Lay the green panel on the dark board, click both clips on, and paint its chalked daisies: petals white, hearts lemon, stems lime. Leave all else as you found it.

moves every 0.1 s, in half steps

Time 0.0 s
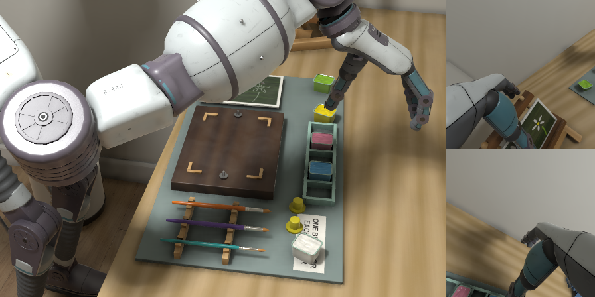C539 R562651462500600501595500470119t521486652i530630654m506630655e442622408 L558639608500600500405500530119t521513652i530370654m506370654e453651662

hold
Rt500498500i500503499m500501500
Rt500490496i500512494m500507496
Rt498481490i500520488m500516490
Rt500475484i500524483m500522484
Rt500479484i500520482m500521483
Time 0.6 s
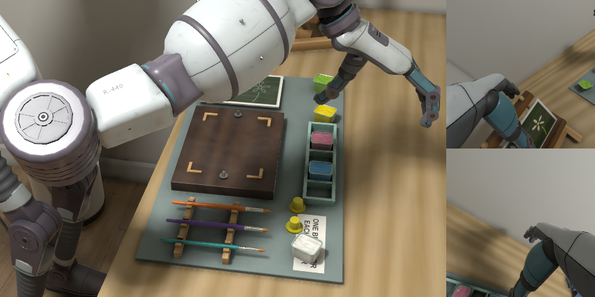C539 R562651462500600501595500470119t520464640i530651640m506649642e442622408 L558639608500600500405500530119t521513652i530370654m506370654e453651662

Rt502487488i500513487m500513488
Rt501494493m500508492
Rt498498496i500502497
Rt499500498i500498501m500501500
R497502505500498500500t500504503i500494506m500496505
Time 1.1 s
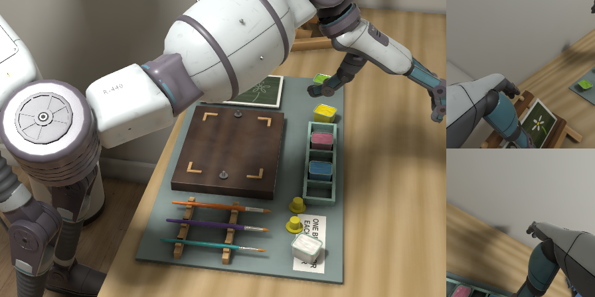C539 R562651462500600501595500470119t520456630i530659632m506659632e442622408 L558639608500600500405500530119t521513652i530370654m506370654e453651662

R492502512500494500500t501507507i500491509m500492508
R484506524500486500500t501510510i500489510m500489510
R475510536500478500500t500511509i500488509m500489509
R465514550500470500500t500511508i500488509m500489509
R461514559502464500500t500509506i500488508m500489508
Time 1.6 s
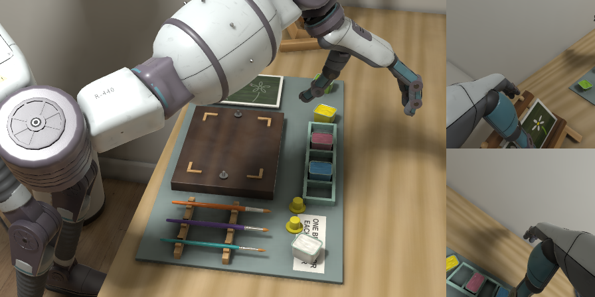C539 R556653472501600500599500489119t521471643i530642646m506644647e439623407 L558639608500600500405500530119t521513652i530370654m506370654e453651662

R458514564502462500500i500494504m500494504
R456514564502462500500t500504502i500495502m500494503
R456516564502462500500t500503501i500498501e485514497
R456516564502462500500t500504502e488516500
R458516564502462500500t500503501i500496502m500497501
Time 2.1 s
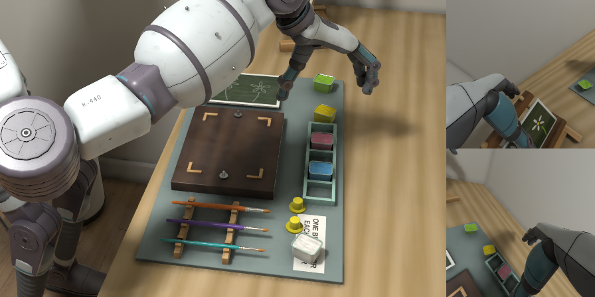C539 R544657489501600501597498524119t521478647i530636650m506636651e435626405 L558639608500600500405500530119t521513652i530370654m506370654e453651662

R458514564502462500500t500515504i500487504m500493502
R458516564500462500500t500501501i500501500m500501500
R456516566500462500500
R458516566502462500500m500504499
R458516564502462500500
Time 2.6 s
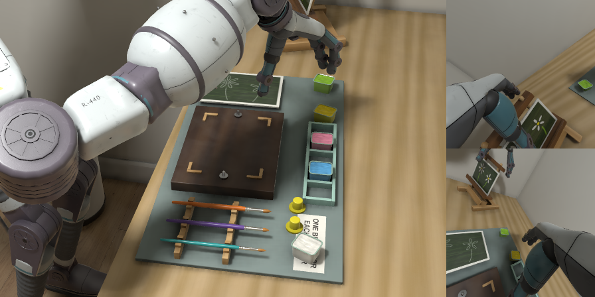C539 R532661506502600502582497557119t521480649i530636651m506636651e435628406 L558639608500600500405500530119t521513652i530370654m506370654e453651662

R458516562502462502500
R461514559502464502500
R467512556502468500500e527452492
R471510549500474500500e542404475
R477506537500478500500e548378474
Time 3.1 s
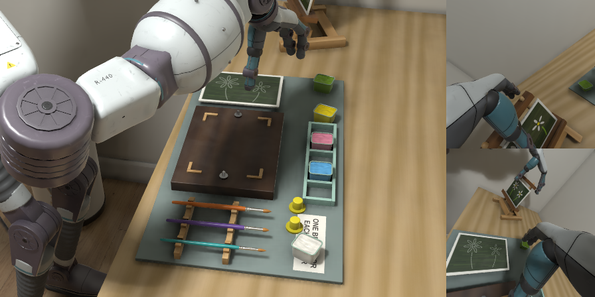C539 R523664521502600502562497578119t521480649i530636650m506636651e441619405 L558639608500600500405500530119t521513652i530370654m506370654e453650662

R476510533502478502500e549374482
R480506531502480502500e549370492
R481506526502484502500e548374506
R483504526500484500500e548370517
R481504528500484500500e554362534
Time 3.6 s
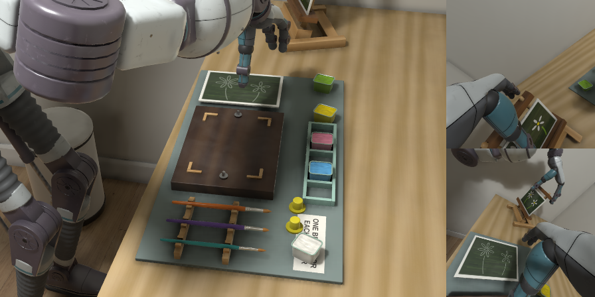C539 R517667529502600503548496588119t521480649i530636650m506636651e454586405 L558639608500600500405500530119t521513652i530370654m506370654e453651662

R483506526500484502500e555350550
R483506528502486502500e558340574
R488508521500488502500e554334593
R497510513500492500500e551342620
R501506514499492496500e544344646 Le500500500
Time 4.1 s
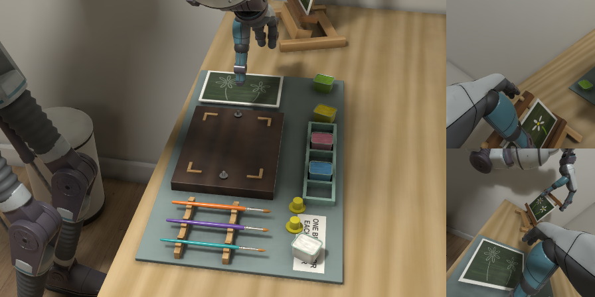C539 R514669535502600504538495592119t521480649i530636650m506636651e468545426 L558639608500600500405500530119t521513652i530370654m506370654e453651662

R492508510500490500500e534360658
R487506507498490502500e521410622
R487508507498490502500e512460571
R486518513498484500500e515498544
R486530521500478500500e520516537
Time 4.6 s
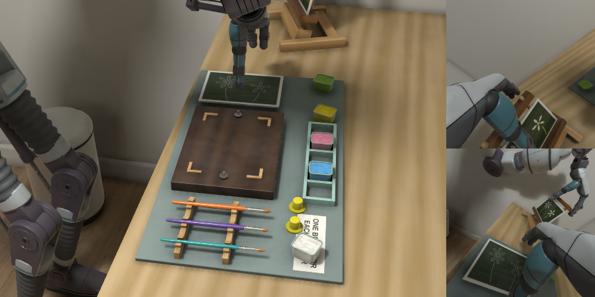C539 R511672538502600504526496596119t521480649i530636650m506636651e474526452 L558639608500600500405500530119t521513652i530370654m506370654e453650662

R486536521500478500500e522528526
R491528516500484500500e517524515
R496516509500490500500e509516504
Re504508497
hold
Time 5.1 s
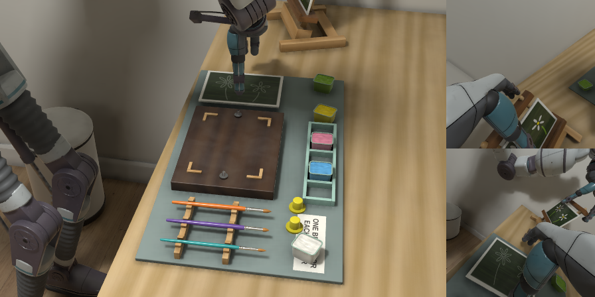C539 R509677541501600504516496599119t521480649i530636650m506636651e477531456 L558639608500600500405500530119t521513652i530370654m506370654e454651662

hold
hold
hold
hold
hold
hold
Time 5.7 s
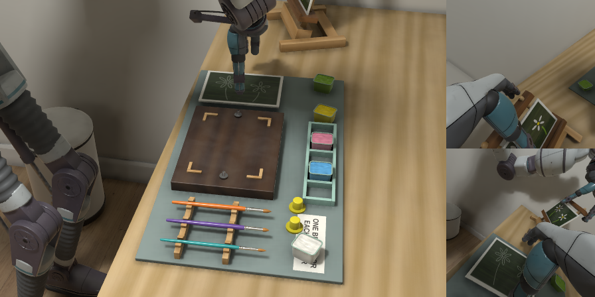C539 R509677541501600504516496599119t521480649i530636650m506636651e477531455 L558639608500600500405500530119t521513652i530370654m506370654e454651662

R496512503
R495528503
R495542503
R496548503
R496542501
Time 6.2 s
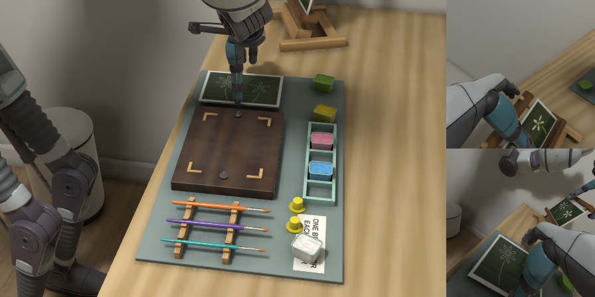C539 R508685542501600504516496599119t521480649i530636650m506636651e479540453 L558639608500600500405500530119t521513652i530370654m506370654e454651662

R498532500
R500518500500502500500
R498510500
hold
hold
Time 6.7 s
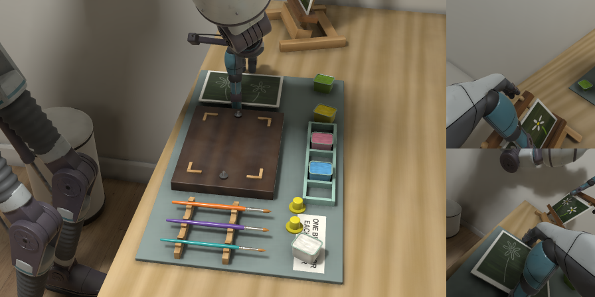C539 R508690541501600504517496599119t521480648i530636650m506636651e480545452 L558639608500600500405500530119t521513652i530370654m506370654e454651662

hold
R500500500t501501500
R500498500
hold
R500498502t501500500
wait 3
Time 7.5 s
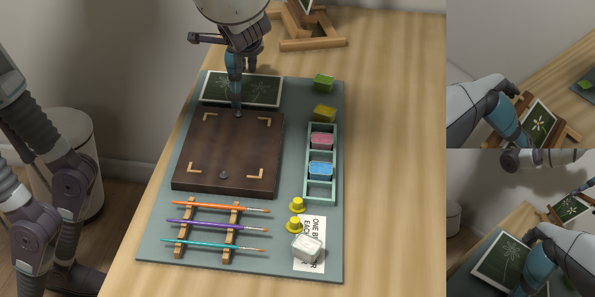C539 R508689542501600504517496599119t522480648i530636650m506636651e480545452 L558639608500600500405500530119t521513652i530370654m506370654e454651662

Rt500501501i500496502m500498501
Rt500504503i500493504m500495503
hold
Ri500494502m500495502
Rt500500499i500495501m500494501
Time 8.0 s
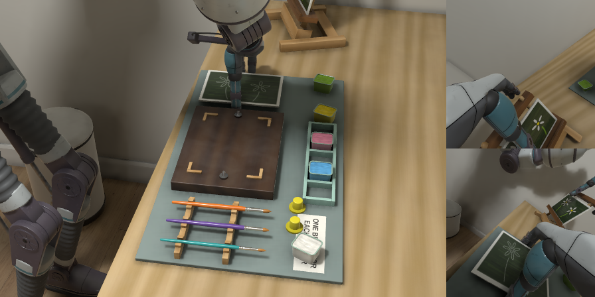C539 R508689542501600504517496599119t522482650i530628654m506630654e480544452 L558639608500600500405500530119t521513652i530370654m506370654e454651662

Ri500501500
Rm500495500
Ri500503499m500495500
Rt500502501i500499500m500500501
Rt499506502i500497501m500499500
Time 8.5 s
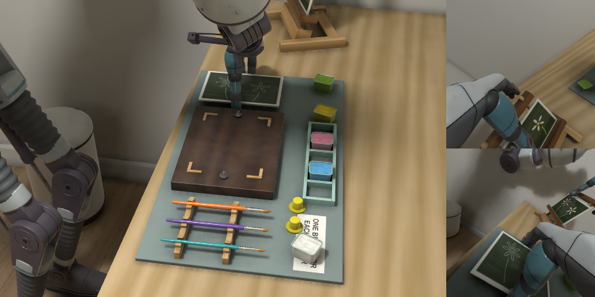C539 R508689542501600504517496598119t522480649i530626655m506626655e480545452 L558639608500600500405500530119t521513652i530370654m506370654e454651662

Rt499510503i500496501m500498500
hold
Rt500507502
Ri500494502m500496501
hold
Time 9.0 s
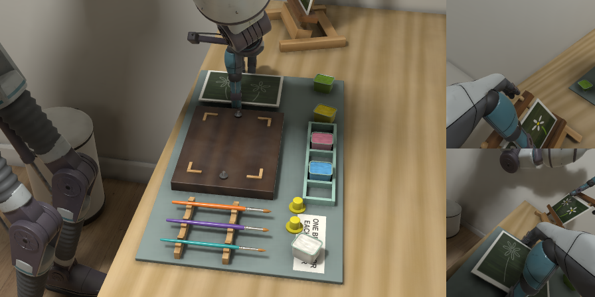C539 R508689542501600504517496599119t522484650i530628654m506627654e480545452 L558639608500600500405500530119t521513652i530370654m506370654e454651662

hold
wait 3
R500500500
R500498500
R500496500
R500492500
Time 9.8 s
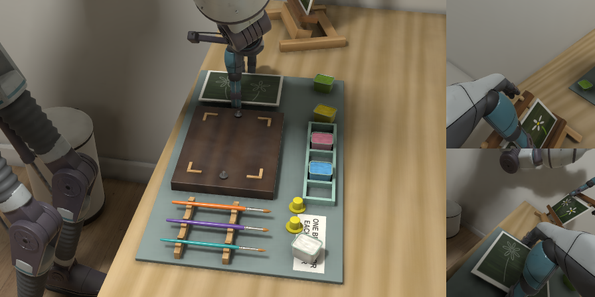C539 R507689542501600504517496599119t522484651i530627654m506627655e480544452 L558639608500600500405500530119t521513652i530370654m506370654e454651662

R500488500
R500490500
R500492500
hold
hold
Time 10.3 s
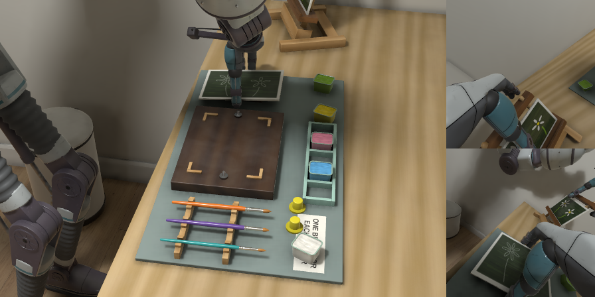C539 R508687542501600504517496599119t522484651i530627654m506628655e480542452 L558639608500600500405500530119t521513652i530370654m506370654e454651662

R500500500
Rt499504501
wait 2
Rt500503500i500498500m500498500
Rt500501500i500501500m500501500
Rt501500500
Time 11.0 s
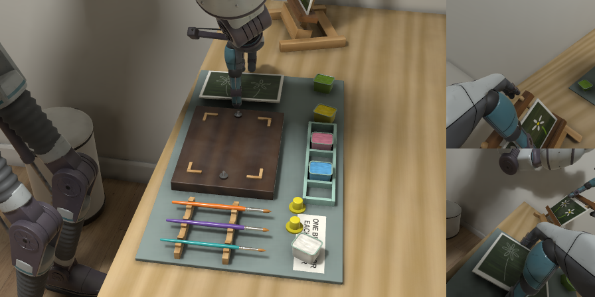C539 R508687542501600504517496599119t522485651i530623656m506627655e480542452 L558639608500600500405500530119t521513652i530370654m506370654e454651662

Rt500497500i500506498m500503500
Rt500497500i500506498m500503500
Rt500498499i500507497m500505498
Rt500498498i500511495m500508496
Rt500496498i500513494m500508496
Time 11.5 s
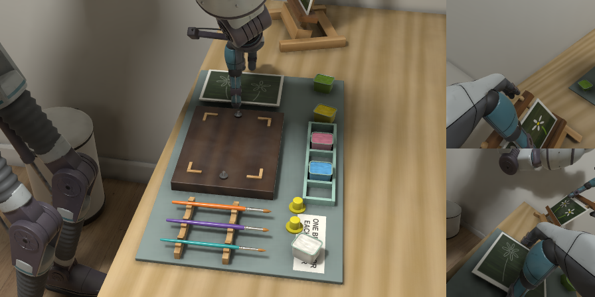C539 R508687542501600504517496599119t522480649i530628654m506633653e480542452 L558639608500600500405500530119t521513652i530370654m506370654e454651662

Rm500505498
Rt499499499i501507496m500501499
Ri501503498m500499500
hold
Rt501501500
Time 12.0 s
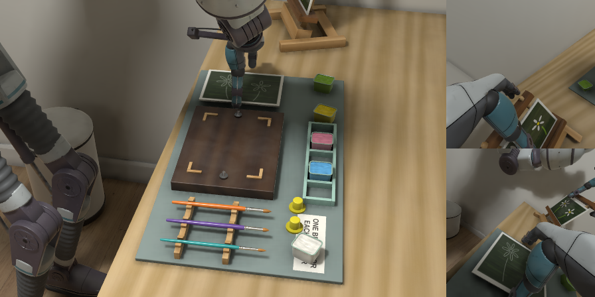C539 R508687542501600504517496599119t521479648i530632652m506637651e480542452 L558639608500600500405500530119t521513652i530370654m506370654e454651662

Rt501501500i500505497
hold
hold
R500494500i500505497
R500490500i500505497
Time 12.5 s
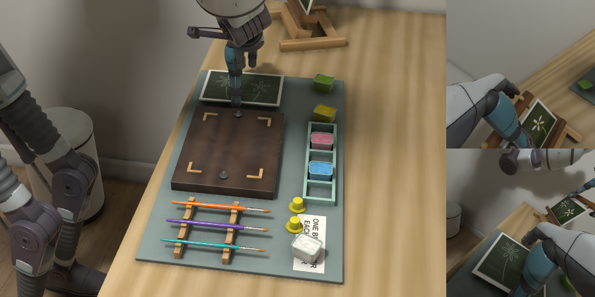C539 R508686542501600504517496599119t522480648i530632653m506637651e480541452 L558639608500600500405500530119t521513652i530370654m506370654e454651662

R500488500i500505497
R500490500
R500492500
hold
hold
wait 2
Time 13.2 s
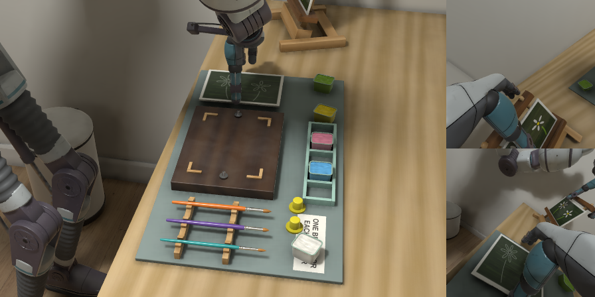C539 R508684542501600504517496599119t522480648i530632653m506637651e479539453 L558639608500600500405500530119t521513652i530370654m506370654e454651662

R501506504
R501514506
R501524506
R502526502
R500520500
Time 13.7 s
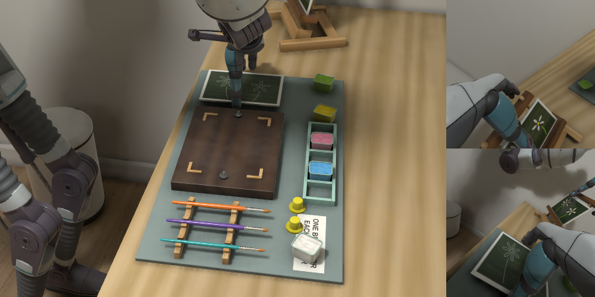C539 R508689543501600504517496599119t522480648i530632653m506637651e480544453 L558639608500600500405500530119t521513652i530370654m506370654e454651662

R502510500
R500504500
hold
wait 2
R500498500
hold
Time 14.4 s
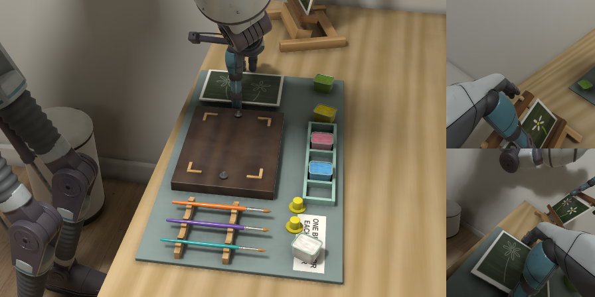C539 R508689543501600504517496599119t522480648i530632653m506637651e481545453 L558639608500600500405500530119t521513652i530370654m506370654e454651662

hold
hold
Rt500503502i500494502m500497502
Rt500504503i500493502m500495503
Rt500505503i500493502m500495503
Rt500500499i500501500m500495502
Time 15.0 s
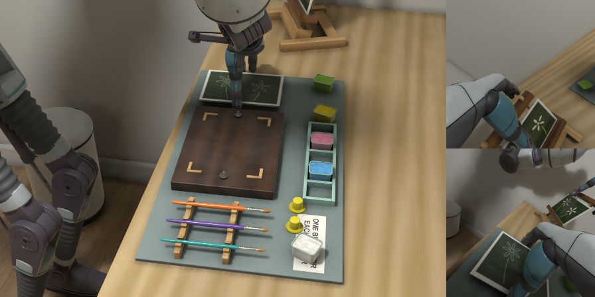C539 R508689543501600504517496599119t521480650i529625655m506633653e480545453 L558639608500600500405500530119t521513652i530370654m506370654e454651662

Rm500495501
Rm500495500
Rt500501500m500495500
Rt500499500m500494500
Rm500494500
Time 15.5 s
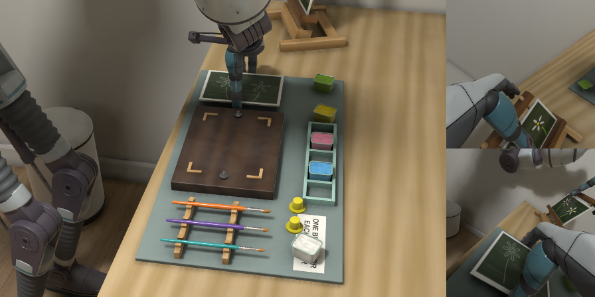C539 R508689542501600504517496599119t522480648i529627654m506626654e480545452 L558639608500600500405500530119t521513652i530370654m506370654e454651662

Rt500502500m500499500
Rt500507502i500498501
Rt500511503i500496501m500499501
Rt499509503m500497501
Ri500495501
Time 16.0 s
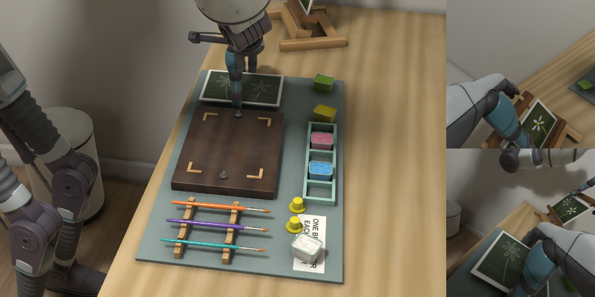C539 R508689542501600504517496599119t522483650i530627654m506626654e480545452 L558639608500600500405500530119t521513652i530370654m506370654e454651662

Rt499505502i500494502m500494501
Rt500505501
Rm500495500
hold
hold
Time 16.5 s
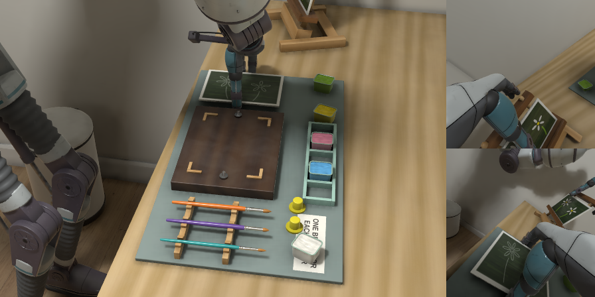C539 R508689543501600504517496599119t522483650i530626655m506626654e480545453 L558639608500600500405500530119t521513652i530370654m506370654e454651662

hold
R500500500
hold
R500498500
R500496500
R500490500
R500488500
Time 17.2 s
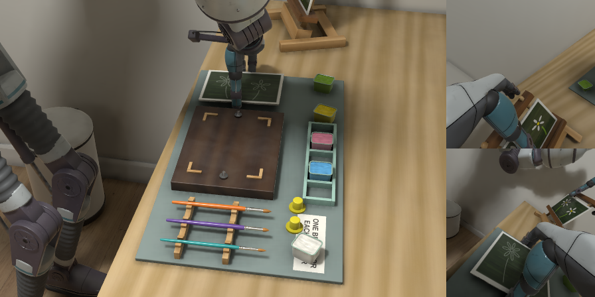C539 R508688542501600504517496599119t522483650i530626655m506626654e480544453 L558639608500600500405500530119t521513652i530370654m506370654e454651662

R500490500t498505501
R500492500
hold
hold
hold
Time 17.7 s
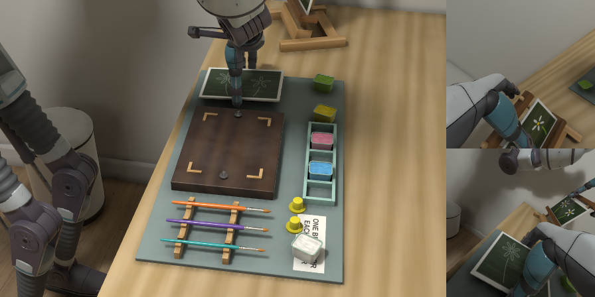C539 R508687542501600504517496599119t521483650i530626655m506626654e480542453 L558639608500600500405500530119t521513652i530370654m506370654e454651662

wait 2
R500496500500502500500
R500490500500504500500
R500484500500506500500
R500478498500510502500
R499474494502514502500
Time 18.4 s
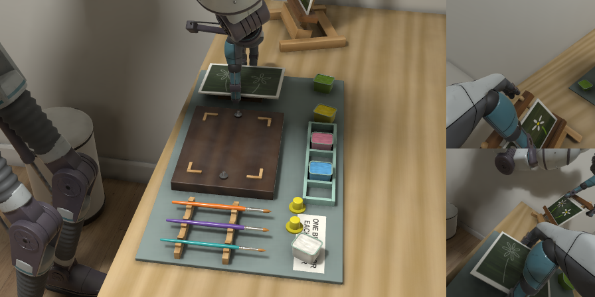C539 R508683542500600504521496598119t521483650i530626655m506626654e479541450 L558639608500600500405500530119t521513652i530370654m506370654e454651662

R498474488502520500500
R496480478502526500500
R496484470502530500500
R496488460502534502500
R493494455502536502500t499504501
